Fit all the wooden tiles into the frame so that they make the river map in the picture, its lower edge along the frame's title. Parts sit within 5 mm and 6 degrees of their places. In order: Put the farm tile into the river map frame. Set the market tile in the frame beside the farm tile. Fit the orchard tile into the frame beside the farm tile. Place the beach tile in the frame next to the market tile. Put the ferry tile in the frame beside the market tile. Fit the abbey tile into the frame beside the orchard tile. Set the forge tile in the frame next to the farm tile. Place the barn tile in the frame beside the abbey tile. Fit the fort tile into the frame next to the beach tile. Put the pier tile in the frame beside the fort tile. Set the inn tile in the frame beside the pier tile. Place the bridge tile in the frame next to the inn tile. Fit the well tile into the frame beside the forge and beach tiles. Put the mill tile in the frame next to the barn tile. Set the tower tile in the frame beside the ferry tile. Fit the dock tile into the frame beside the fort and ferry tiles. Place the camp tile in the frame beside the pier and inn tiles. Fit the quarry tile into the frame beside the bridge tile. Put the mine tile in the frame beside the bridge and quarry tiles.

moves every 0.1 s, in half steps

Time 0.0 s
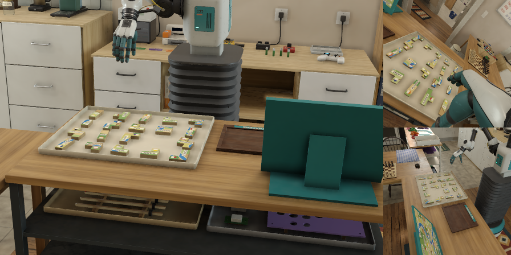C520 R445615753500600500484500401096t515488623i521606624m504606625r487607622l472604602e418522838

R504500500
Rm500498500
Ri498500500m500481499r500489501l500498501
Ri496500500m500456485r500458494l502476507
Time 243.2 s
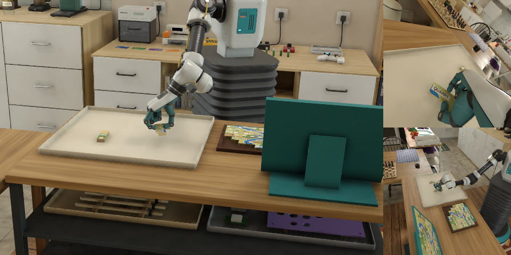C520 R481662680500600500406500465013t518527607i518565608m506545563r490543556l478541551e504636766

R617500486500446500500
R618500485500446500500
R620500485498446499500
R620500485498448499500
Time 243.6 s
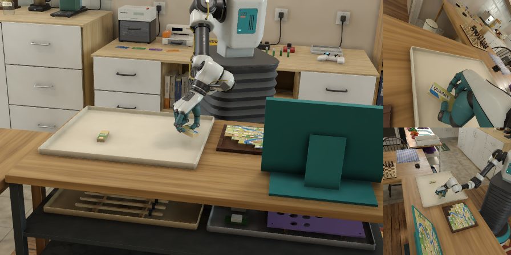C520 R505662676500600500426500433013t518527607i518565608m506545563r490543556l478541551e516640769

R619502487500448500500
R618502485500446500500
R618508485499446497500
R617514486499446497500
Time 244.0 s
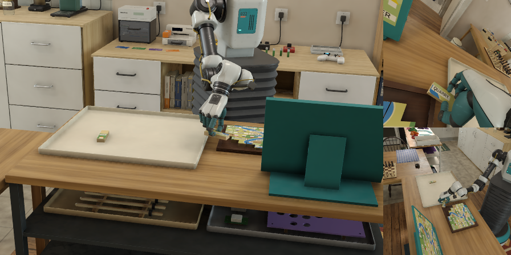C520 R529663673500600500456500410013t518527607i518565608m506545563r490543556l478541551e529640770

R610518487498450499500
R599520488498456499500
R569516493498470499500
R538512497500484500500
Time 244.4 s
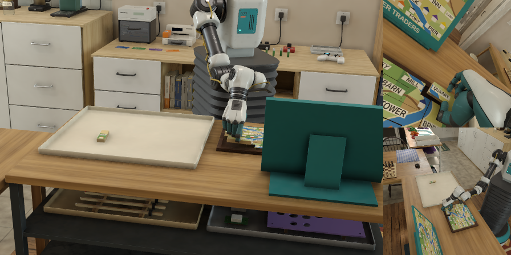C520 R547666670500600500481500402013t518527607i518565608m506545563r490543556l478541551e538638771

R513506500
R505502503499498497500
R501500503
hold
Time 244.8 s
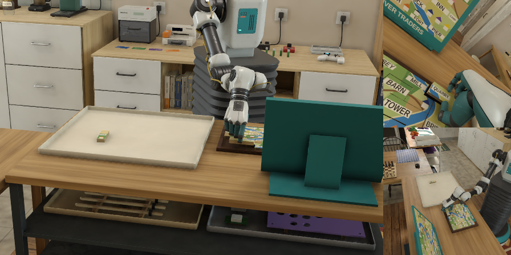C520 R548667670501600500483500401013t518527607i518565608m506545563r490543556l478541551e538638771

hold
R500504500502498501500
R500508500504496500500
R501512503
R501514503
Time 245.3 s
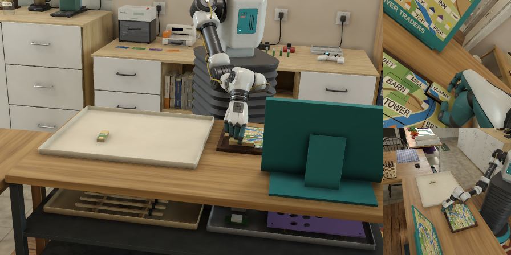C520 R548668670501600502485502401013t518527607i518565608m506545563r490543556l478541551e538638770

R501514503
R501508503
R501504507
R503502508
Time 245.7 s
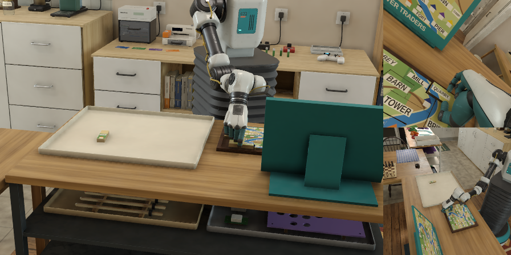C520 R548670670501600502485502401013t518527607i518565608m506545563r490543556l478541551e537638771

R504504505
R506504501t499507497i501491497
R506504501t500503499i501497499
Rt500499500i500501500
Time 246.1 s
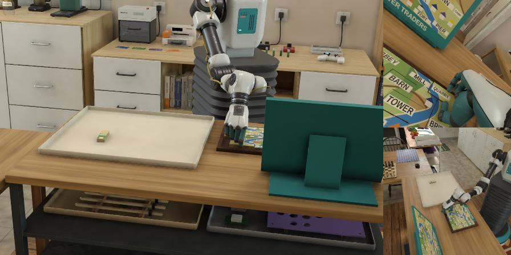C520 R548671671501600502485502401013t518527607i518565609m506545563r490543556l478541551e538639771

Rt500496500i500503500
Rt499494501i499505500
Rt499497500i499505500m500499503r500499502l500499502
Ri499503499m500499506l500499504
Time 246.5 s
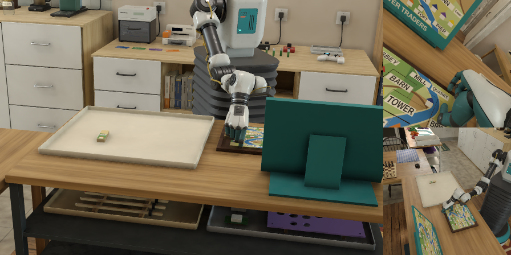C520 R548671671501600502485502401020t517522608i517569609m506545563r490543556l478541552e538638771

Rt500501499
Rm500499505r500500502l501499504
Rm500499505r500497504l501499504
Rr500498506l501499503
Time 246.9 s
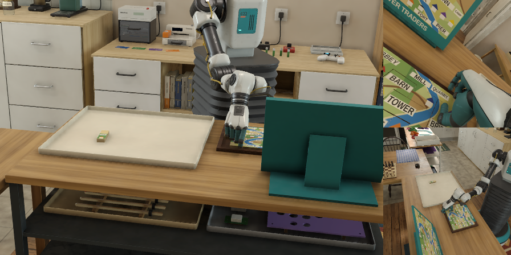C520 R548671671501600502485502401019t517523607i517570608m506543571r490541560l478539557e538639771

Rm500500503
Rr500501503l500500502
Rr500500502
R501494503m500500501r500500502
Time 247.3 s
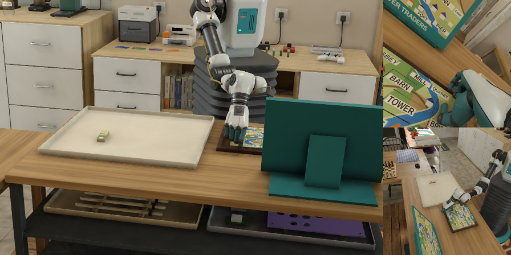C520 R548671671501600502485502401018t517523607i517570608m506543574r490540565l478539560e538639771

R501486503
R496476503500502500500
R485466503500506500500
R459462506500514500500t499497500i499503500
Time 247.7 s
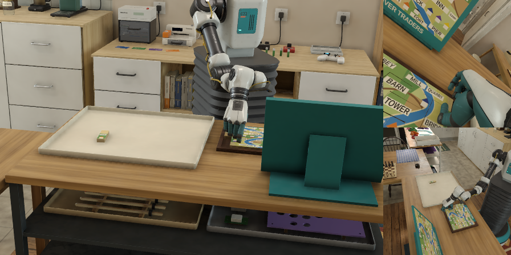C520 R546665671501600502482502402019t517523607i517570608m506543574r490540566l478539560e538638771

R426468512500526500500
R402482515499534502500
R391492516499538502500i500501500
R386498515500540500500
